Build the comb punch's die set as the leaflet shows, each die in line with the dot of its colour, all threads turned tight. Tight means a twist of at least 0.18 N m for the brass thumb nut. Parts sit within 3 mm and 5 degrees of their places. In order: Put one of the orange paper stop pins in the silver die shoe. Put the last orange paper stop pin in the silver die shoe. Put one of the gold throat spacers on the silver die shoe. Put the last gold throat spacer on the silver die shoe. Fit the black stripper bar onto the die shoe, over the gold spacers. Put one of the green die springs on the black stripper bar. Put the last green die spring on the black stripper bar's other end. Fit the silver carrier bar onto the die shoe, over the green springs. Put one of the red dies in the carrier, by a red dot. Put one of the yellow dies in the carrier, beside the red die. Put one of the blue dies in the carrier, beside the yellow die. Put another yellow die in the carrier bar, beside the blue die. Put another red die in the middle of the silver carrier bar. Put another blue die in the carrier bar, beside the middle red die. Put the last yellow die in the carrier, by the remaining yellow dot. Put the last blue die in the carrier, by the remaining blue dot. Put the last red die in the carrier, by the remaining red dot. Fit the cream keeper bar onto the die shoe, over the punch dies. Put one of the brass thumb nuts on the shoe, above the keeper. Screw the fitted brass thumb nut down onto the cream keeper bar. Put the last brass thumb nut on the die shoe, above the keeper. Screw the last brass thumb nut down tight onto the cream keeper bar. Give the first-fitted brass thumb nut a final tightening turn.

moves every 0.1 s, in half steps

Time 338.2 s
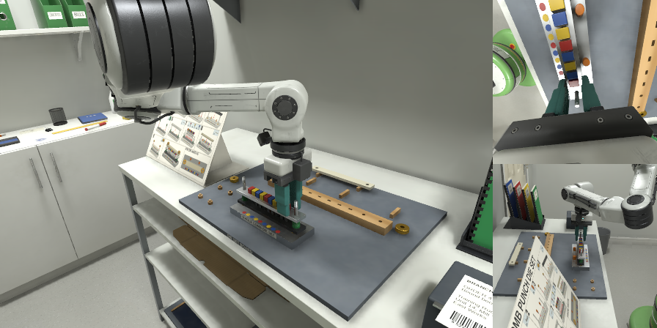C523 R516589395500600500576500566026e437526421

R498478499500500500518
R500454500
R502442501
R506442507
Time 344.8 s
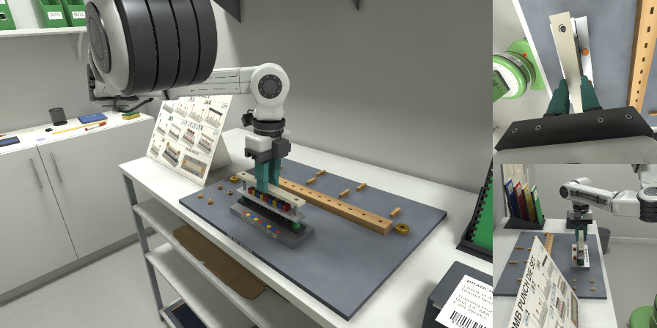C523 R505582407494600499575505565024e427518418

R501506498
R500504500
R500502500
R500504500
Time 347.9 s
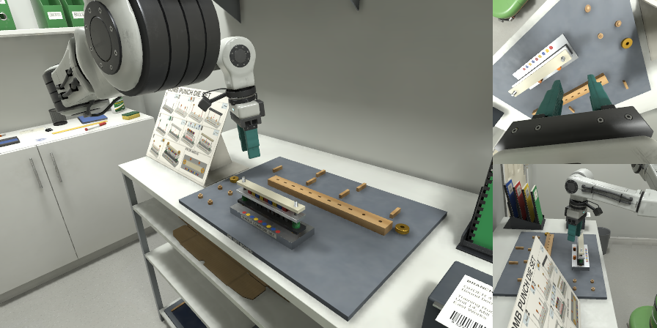C523 R496569432509600503463500593046e413518408

R479526558504420495500
R479530558506418496500e495526485
R477534557506418496500e499528487
R477536557506420496500e503530491
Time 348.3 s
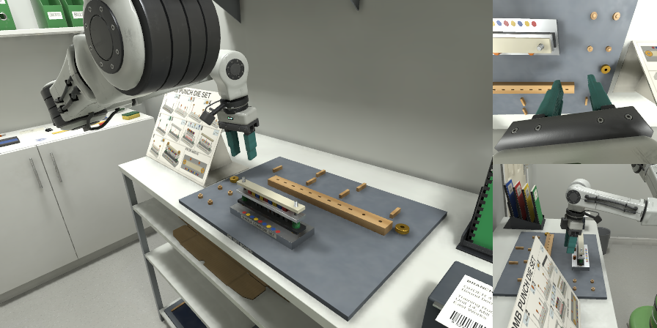C523 R491576445508599511417500555046e412524404

R476540559505420498500
R476542559507418498500
R475546557509418499500
R475548557508420501500e525536503
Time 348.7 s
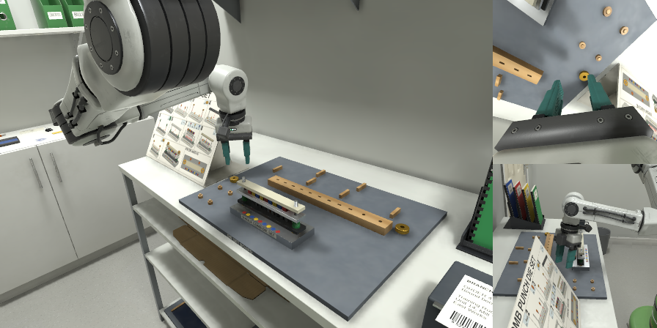C523 R486586457499598518400500497046e415532403

R475552555506422500500e529530509
R478554549506428502500
R482546536506446502500
R490536522504466501500
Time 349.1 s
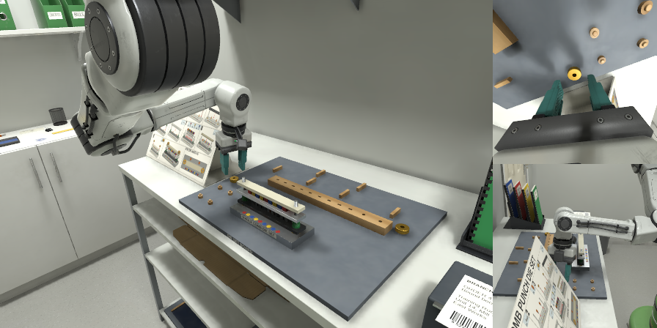C523 R482596467490598519412500452046e421539405

R494520511502484501500
hold
hold
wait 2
R501508498
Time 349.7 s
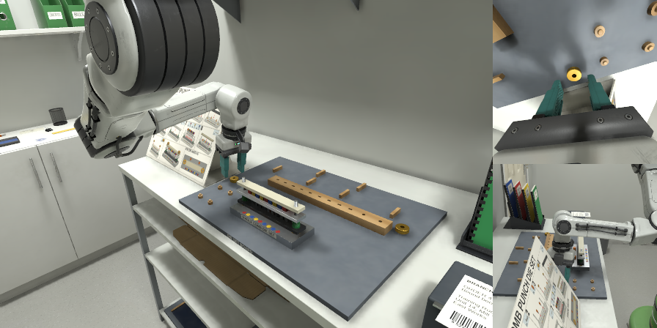C523 R481598468488597519414500449046e423541405

R501518496
R501524498
R501524498500500500460
R501518498500500500460
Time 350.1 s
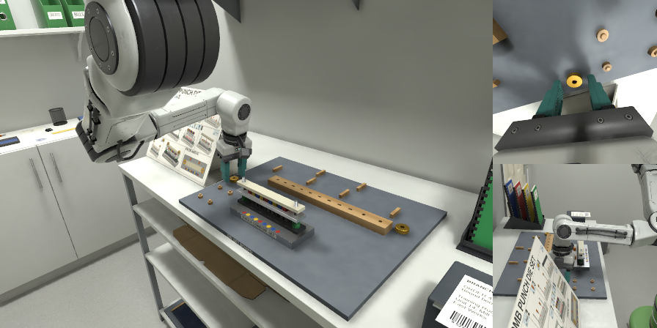C523 R481603467488597519414500449046e423543404

R498508499500500500460
hold
R500500500500500500461
hold
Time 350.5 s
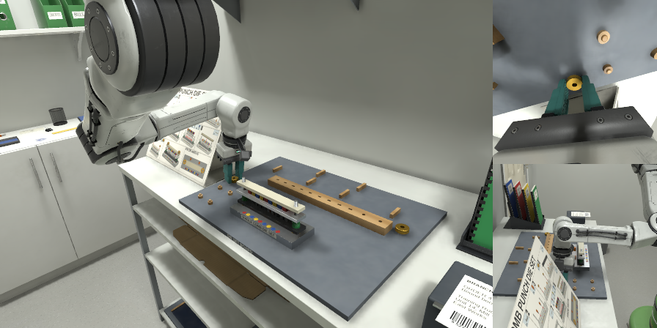C523 R481604467488597519414500449027e423543404

hold
hold
hold
R501476496
R504450489e487476506
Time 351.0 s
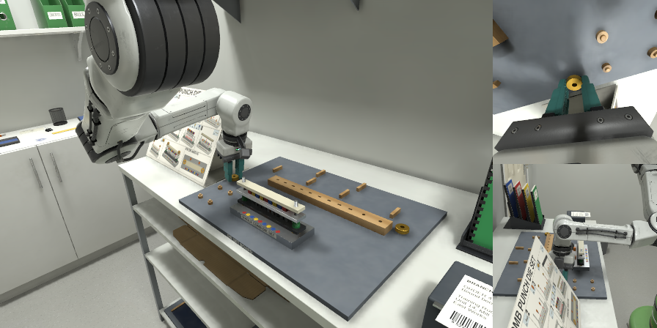C523 R481600467488597519414500449026e423543404

R505428468e481470506
R511420448e479476499
R516424429e478478496
R519434415e473452505
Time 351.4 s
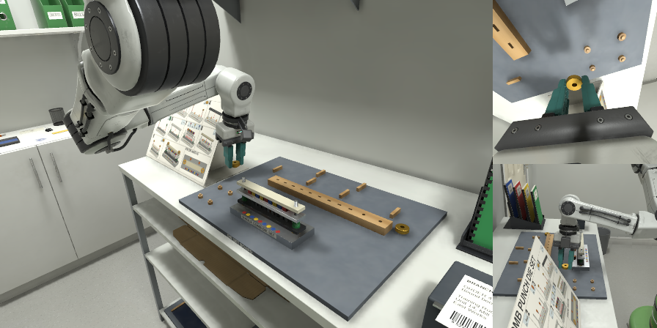C523 R484585454489597520414500449026e419537404

R520448405e472432513
R520458401e477426517
R520472399e487436517
R521484403e496454516
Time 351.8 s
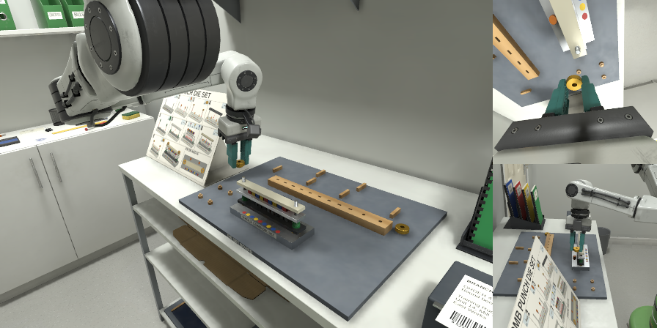C523 R488577433488597520414500449026e414523407

R517500425e503484510
R512512451e505504504
R506512477e504512500
Re503508499
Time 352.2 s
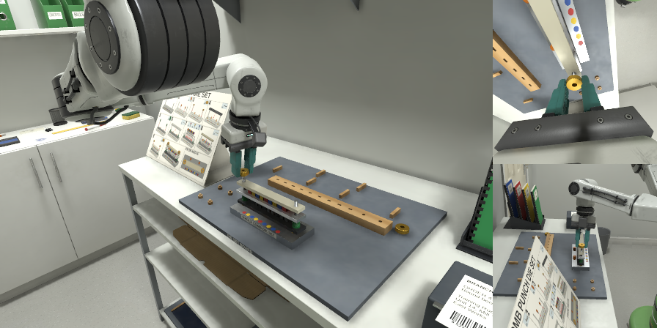C523 R491578424488597519414500449026e415522408

hold
R498498499
hold
R500500500
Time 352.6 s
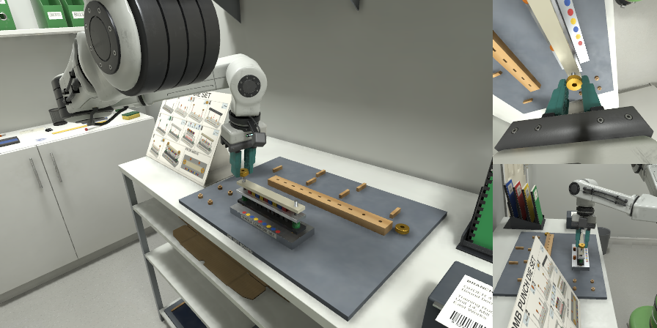C523 R490578424488597519414500449026e415522408

R502502501
R502506501
R500508500
R500508500
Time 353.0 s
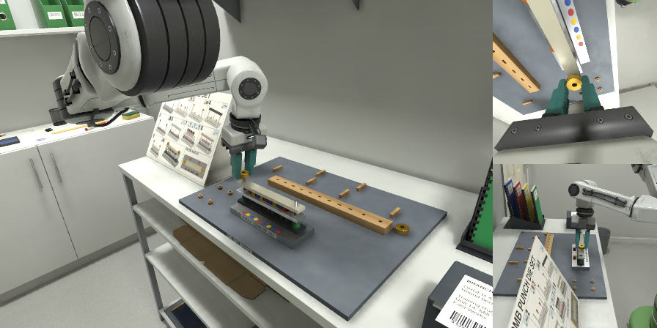C523 R491580425488597519414500449026e415523408

R500506500
R500506500
R500506500
R500504500
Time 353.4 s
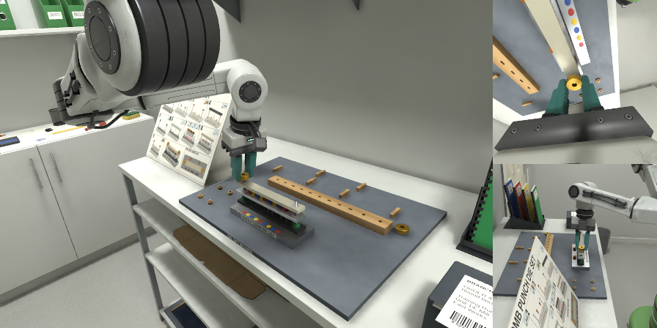C523 R490581425488597519414500449026e415524407

hold
hold
R500500500500500500511
hold
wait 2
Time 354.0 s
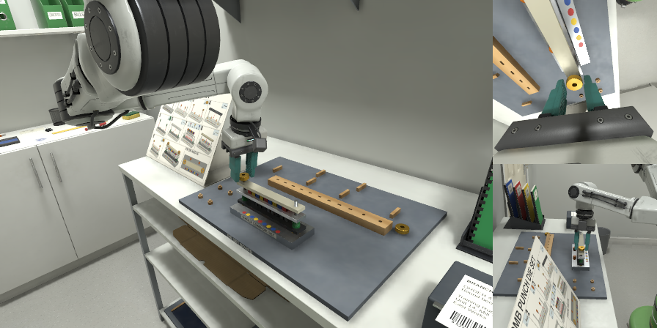C523 R490581425488597519414499449037e415524407

hold
hold
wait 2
R503500497490500492500
R504502495480500486500
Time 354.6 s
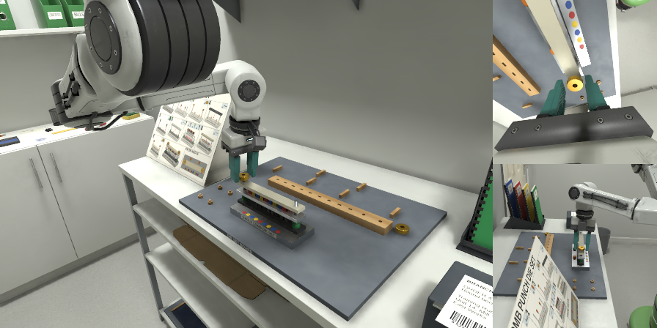C523 R491581424492599514414500449037e414525407

R501502496474500484500
R501500496476500485500e486512480
R501500496486500491500
R501500498495500496500
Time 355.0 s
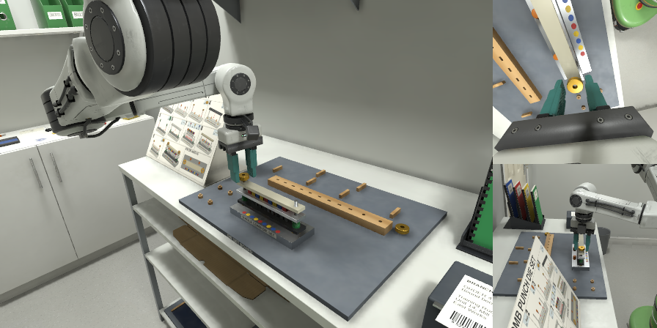C523 R491582424500600501414501449037e411527403

hold
R500498500
hold
hold
R498500499499454502500
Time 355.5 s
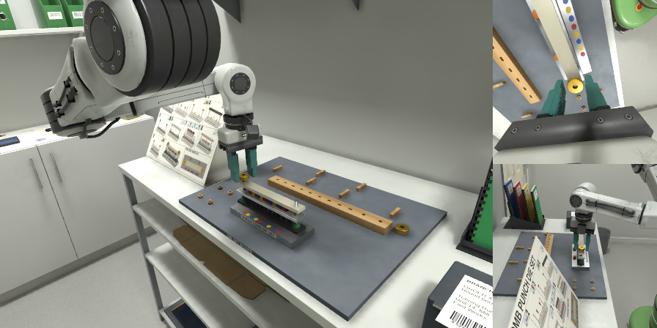C523 R491582424501600500414501449037e411527402

R500500500499408502500e507530492
R500500500500390500500
R500500500500388500463
R501500498500388500500e513546483
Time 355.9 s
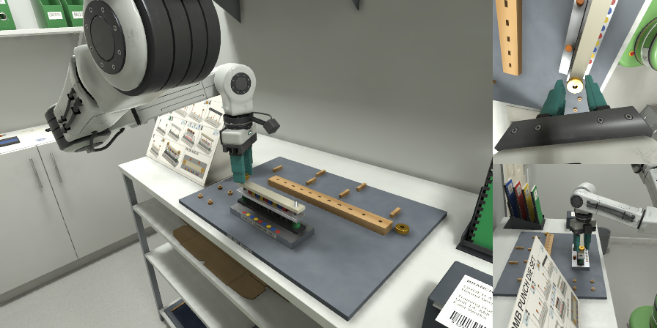C523 R491582424500600500472500404037e413536399

R500500500502404501500
R500500500502482501500
R500500500500564500500e491468512
R500498500500604500500e481424529
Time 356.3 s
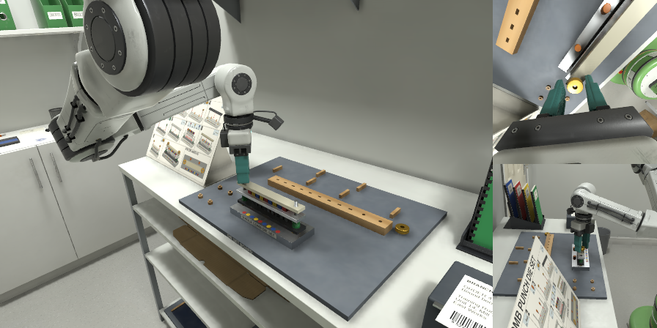C523 R491582424500600500488500401037e414537399

R500500500500612500500e483418530
R500500500498612499500
R500500500498612499500
R500498500500612500500e495458513
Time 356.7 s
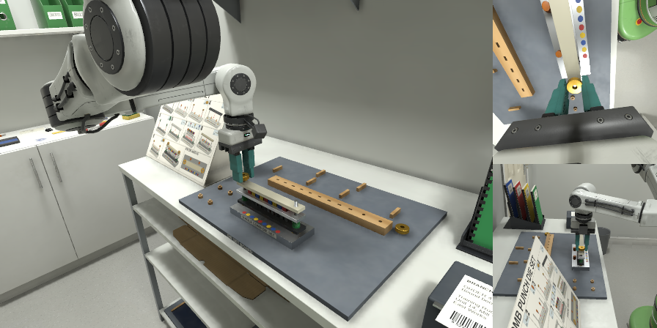C523 R491582424500600500418500442026e411524404

R500498500500612500500
R500498500500612500500e499476508
R500498500500612500500
R500498500500614500500
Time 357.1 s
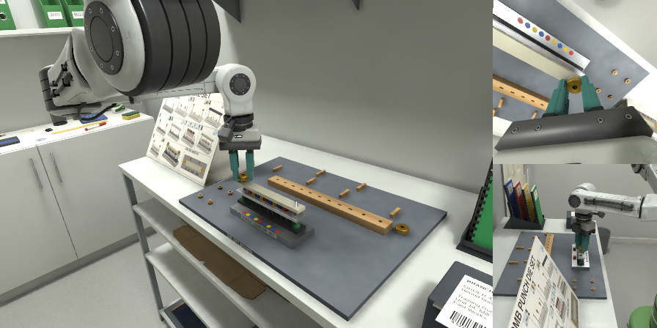C523 R491582424500600500402500522026e411518406

R500498500500614500500
R500498500500612500500e500462511
R500498500500612500500
R500498500500612500500
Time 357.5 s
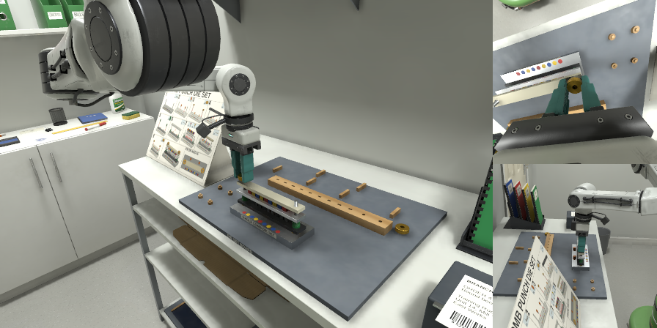C523 R491582423500600500451500587026e411511408

R500498500500612500500
R500498500500612500500e507470509
R500498500500612500500
R500498500500612500500
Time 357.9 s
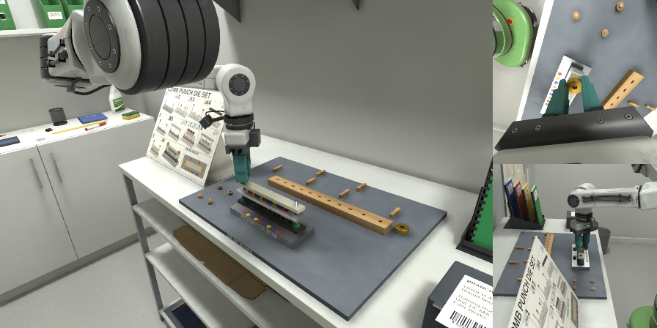C523 R491582423500600500532500595026e412505410

R500498500500612500500e507468509
R500498500500614500500
R500498500500614500500e503488503
R500498500500612500500
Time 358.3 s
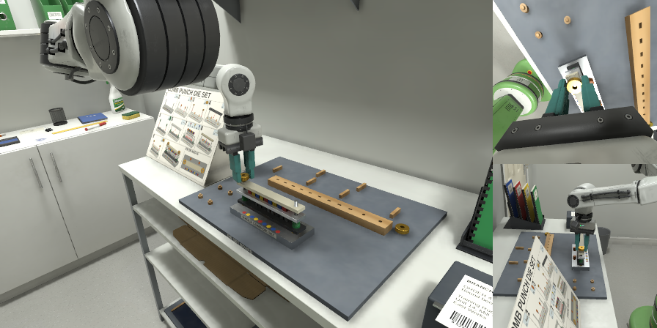C523 R491582423500600500592500539026e413500411

R500498500500612500500e501510498
R500498500500612500500e495514496
R500498500500612500511
R500498500500612500500
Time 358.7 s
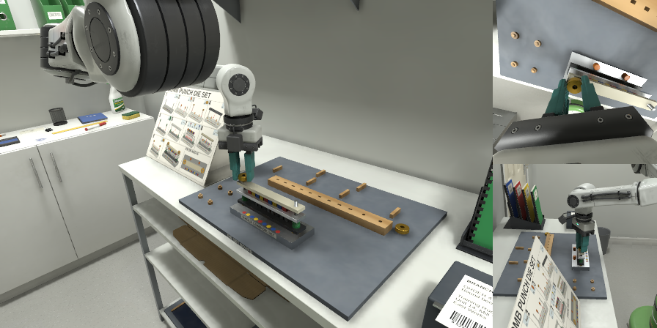C523 R491582423500600500591500458026e413501411

R500498500500604500500e504496501
R500498500500566500500
R500500500500524500500
hold
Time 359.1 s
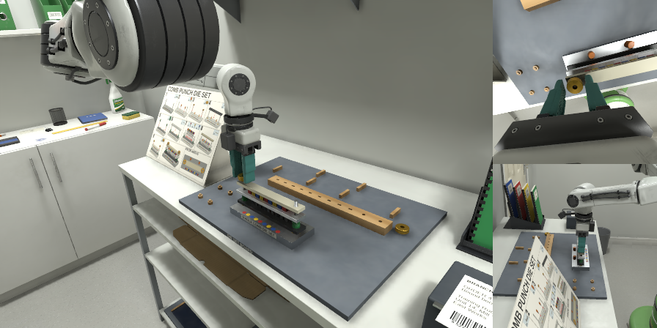C523 R491582424500600500559500419037e413500411

hold
R500498500500500500500
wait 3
R500500500500456500500
R500500500500414500500
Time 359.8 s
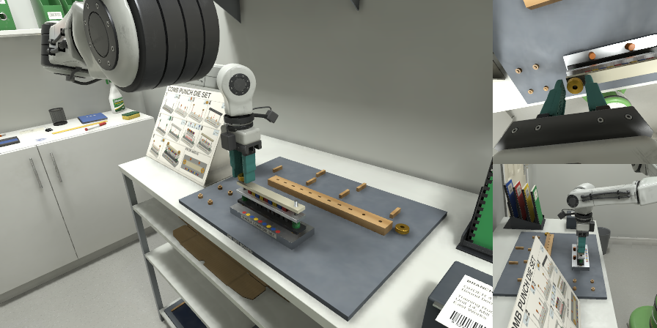C523 R491582424500600500569500427037e413501411

R500500500500396500500
R501500498500396500500
R501498498502396501500e496524494
R500498500502396501500
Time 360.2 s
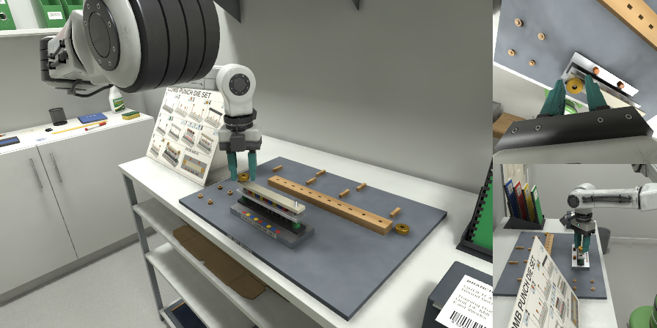C523 R491582423500600500600500496037e412507409

R500500500500394500500e496520494
R500500500500394500500
R500500500500396500500
R500500500500396500500
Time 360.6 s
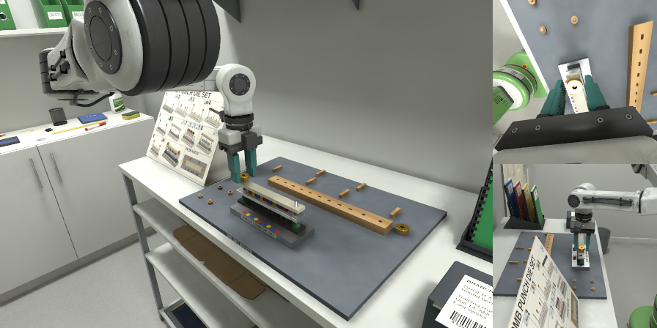C523 R491582424500600500574500568037e411512407

R500500500500396500500
R500500500500396500500
R500498500500396500500
R498498499500394500500e502528490
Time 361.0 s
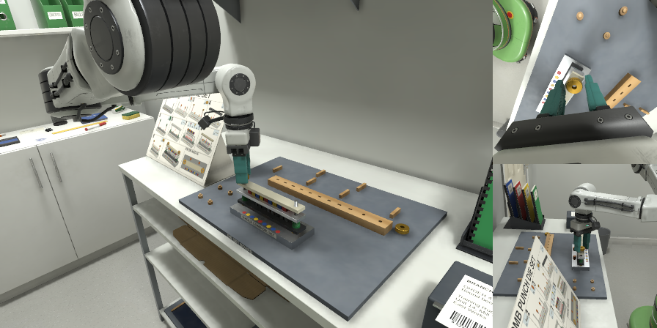C523 R491582424500600500505500600037e411520405

R500500500500394500500
R501500498500396500500
R501500498499396502500
R500500500500396500500
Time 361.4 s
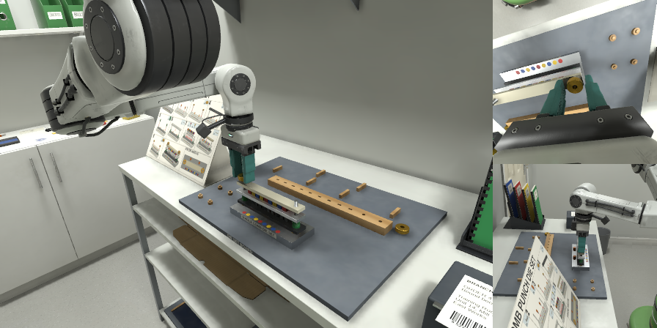C523 R491582424500600500433500574037e411528402

R500500500500396500500e507536488
R500500500500396500500e501506498
R500500500500396500500e502502501
R500498500500394500500e499492504
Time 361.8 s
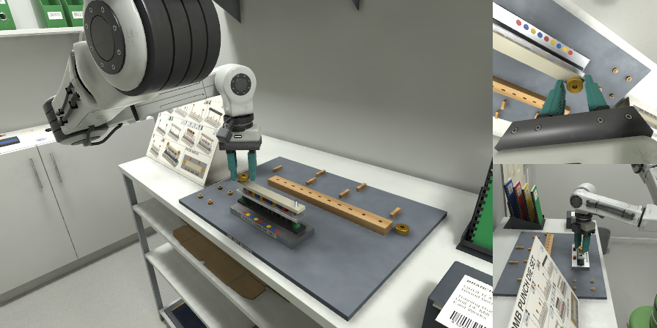C523 R491582424500600500400500506037e412532401

R501500498500394500500e500500500
R500500500500396500500e499494502
R500500500500396500500e501504498
R498498499500396500500e500502500
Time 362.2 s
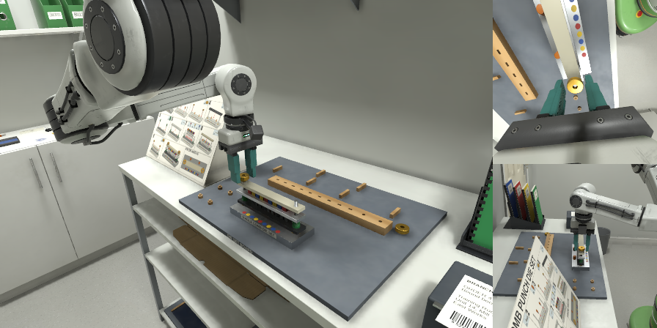C523 R491582424500600500425500434037e412531401

R501500498500394500500e498502499
R500500500500394500463
R500500500500396500500e507536486
R500500500501410498500
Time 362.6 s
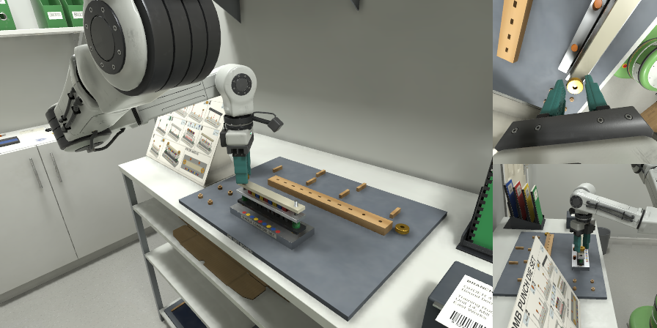C523 R491582424500600500494500400037e413535400

R500498500500486500500
R500498500500566500500e493468512
R500500500500604500500
R500500500500612500500
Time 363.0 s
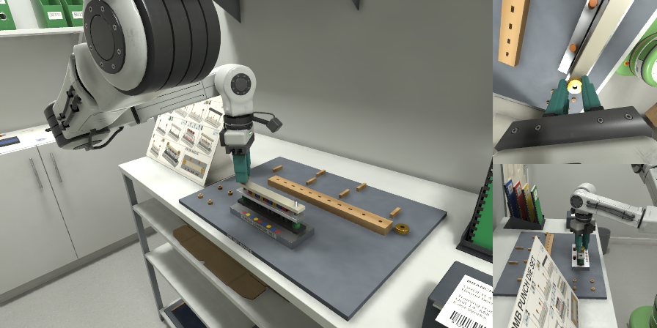C523 R491582423500600500468500405026e412532401

R500500500500614500500e491452518
R500500500500614500500
R500500500500614500500
R500500500500612500500e497460514
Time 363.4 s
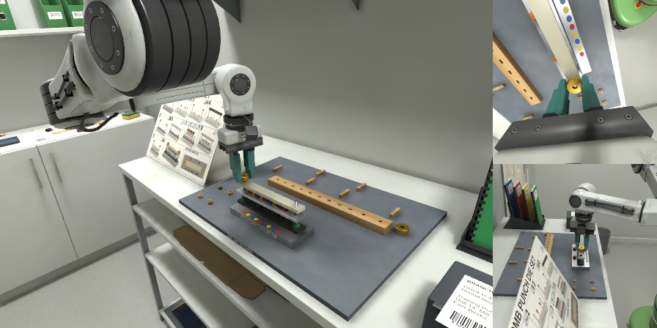C523 R491582424500600500408500461025e411523404

R500500500500612500500
R500500500500612500500
R500500500500612500500e500464511
R500500500500612500500
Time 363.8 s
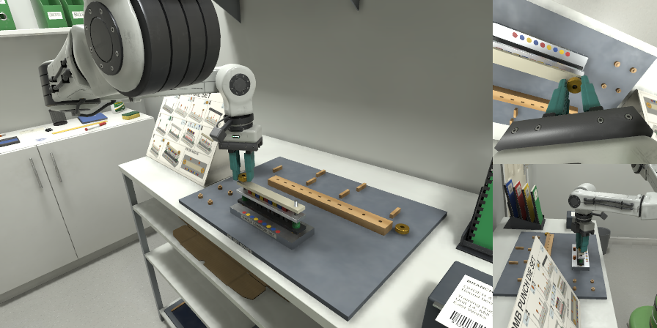C523 R491582424500600500409500542025e411515407

R500500500500612500500
R500500500500612500500e503468510
R500500500500614500500
R500500500500612500500
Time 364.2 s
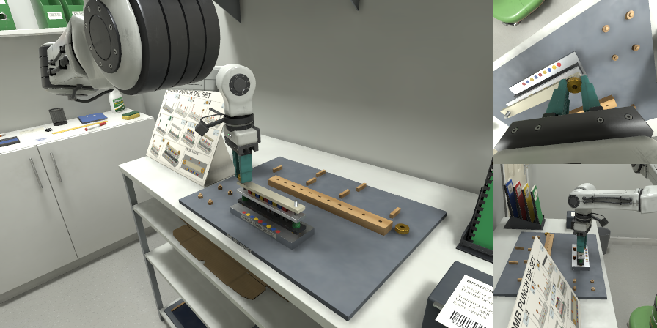C523 R491582423500600500471500596025e411508409

R500500500500612500500e505466510
R500500500500612500500
R500500500500612500500
R500500500500612500500
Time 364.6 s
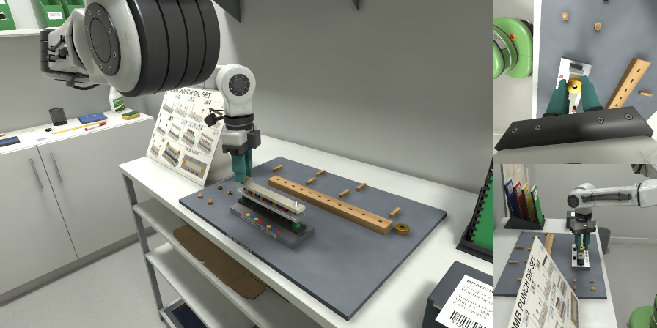C523 R491582423500600500551500586025e412502410

R500500500500614500500
R500500500500614500500e498502499
R500500500500612500500
R500500500500612500500
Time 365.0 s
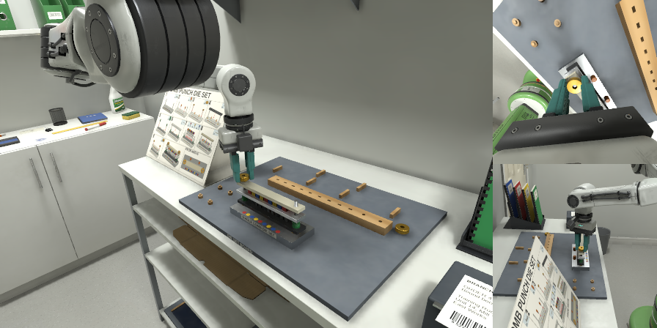C523 R491582423500600500598500519025e413501411

R500500500500612500500e498500499
R500500500500612500512e493512495
R500500500500612500500
R500500500500604500500
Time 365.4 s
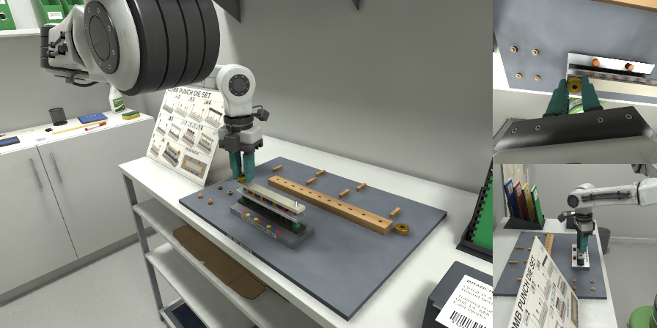C523 R491582423500600500580500440025e413501411

R500500500500566500500
R500500500500524500500
R500500500500504500500
hold
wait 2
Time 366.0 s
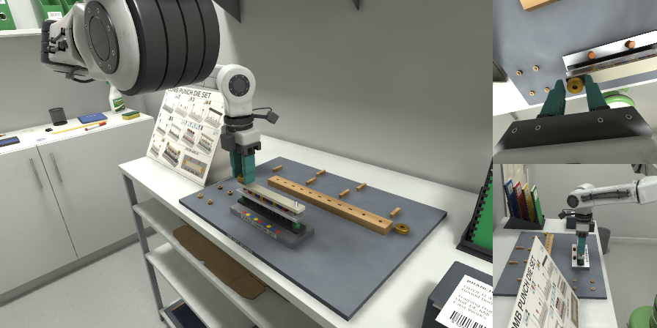C523 R491582424500600500559500419037e413499411

R500498500500454500500
R500498500500408500500
R500500500500388500500
R500500500500388500500
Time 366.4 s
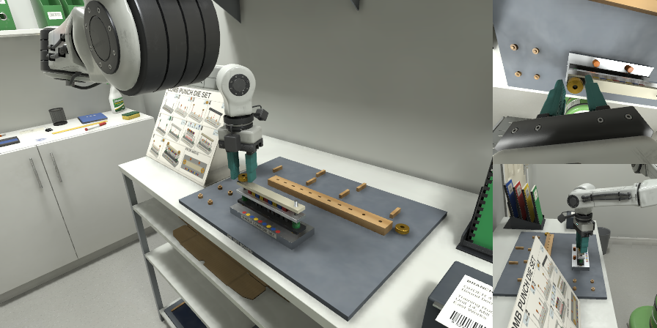C523 R491582424500600500592500462037e412503410

R500500500500388500500e496520494
R500498500500388500500
R501500498500388500500
R501500498500388500500
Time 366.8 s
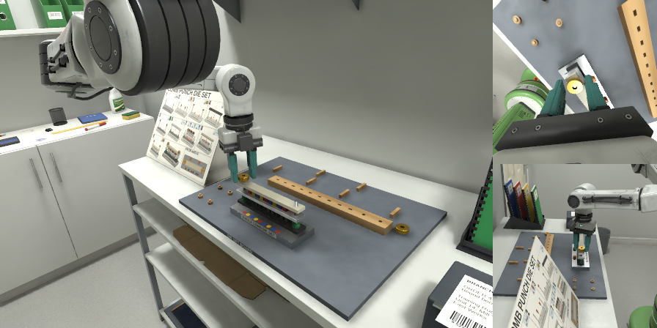C523 R491582424500600500590500543037e411509408

R500500500500388500500
R500500500500388500500
R500500500499388502500e500528494
R500500500499388502500
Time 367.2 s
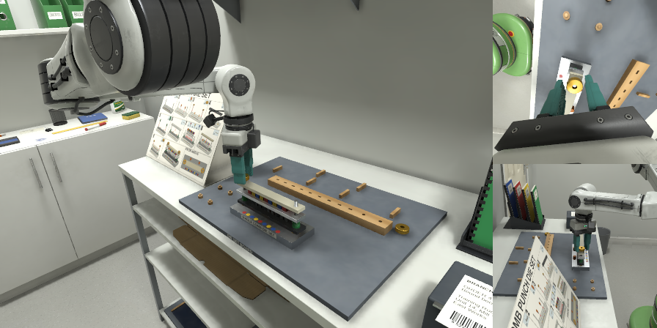C523 R491582424500600500529500596037e411516406

R500500500500388500500
R500498500500388500500
R500498500500388500500
R500500500500386500500e504534489
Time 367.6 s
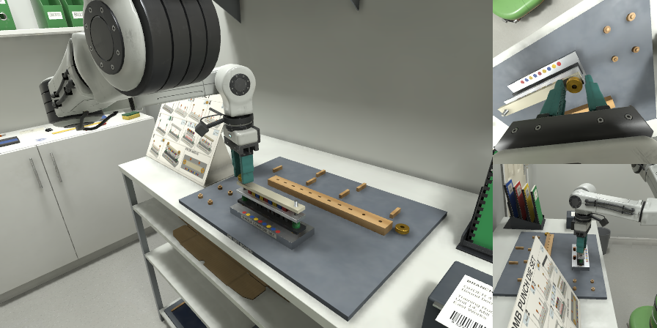C523 R491582424500600500448500586037e411525403

R501500498500386500500
R500500500499388502500
R500500500499388502500
R500500500500388500500e510542485
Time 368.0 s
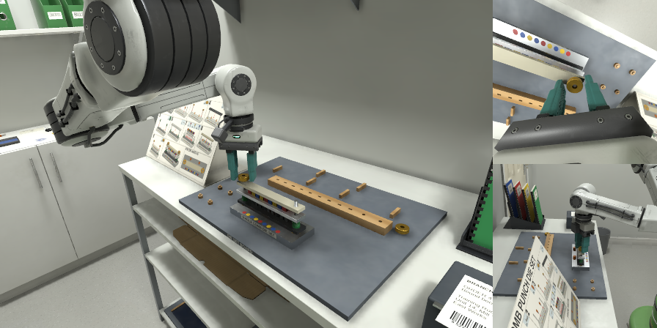C523 R491582424500600500402500518037e413533401

R501500498500388500500e503516492
R500500500500388500500e501502498
R500500500500388500500e499496502
R500500500500388500500e501504498
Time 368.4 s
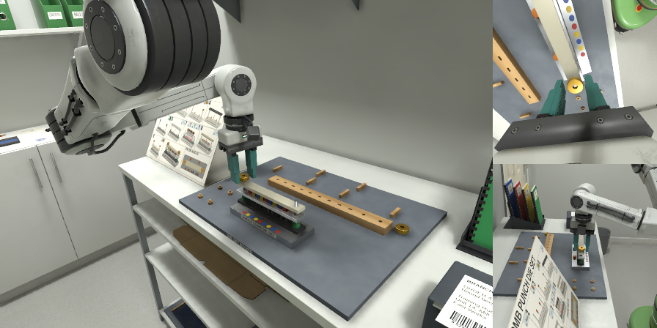C523 R491582424500600500421500439037e413536400

R500498500500388500500e500500500
R500498500500388500463
R501500498500388500500e511534487
R501500498500404500500
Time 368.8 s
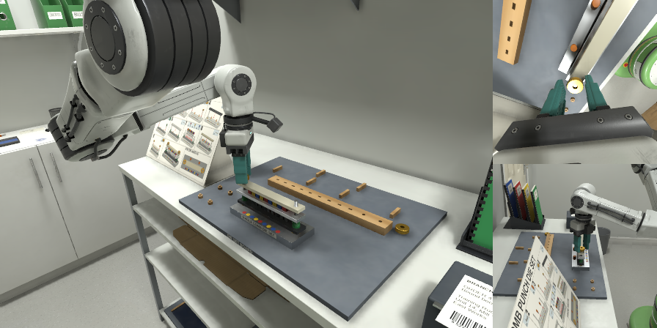C523 R491582424500600500492500400037e414540398

R500500500500480500500
R500500500500564500500e484452520
R500500500502604501500e477418532
R497498501500612500500
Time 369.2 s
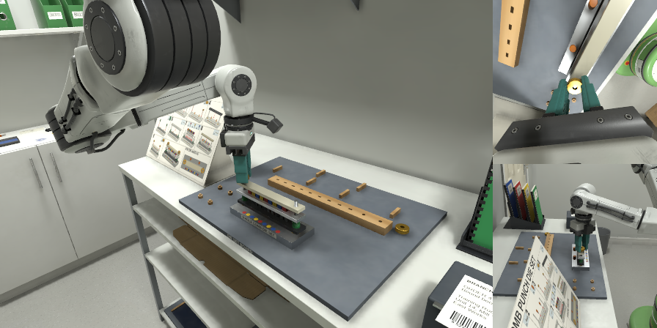C523 R491582423500600500468500405025e412533401

R497498501500614500500e491446518
R499498502502614501500
R499498502502614501500
R499498502502614501500e496456516
